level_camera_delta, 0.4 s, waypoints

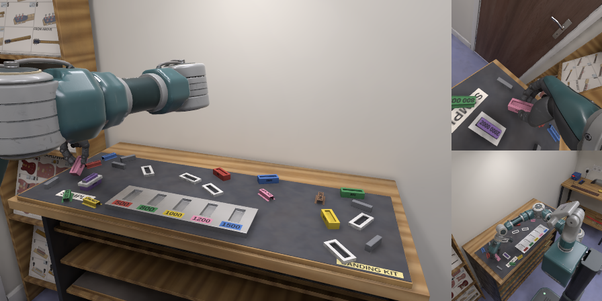R -434 382 912, 0 100 1, -98 0 22, 21, tips 15 27 125, 24 61 125, 6 64 126, -10 40 65, -21 39 59. Base. Camera 456, 0 36 93, 100 -1 0

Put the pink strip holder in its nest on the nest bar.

R556492474500501500482t500506499i499497500m500495498r500500496l500500496 B500500500
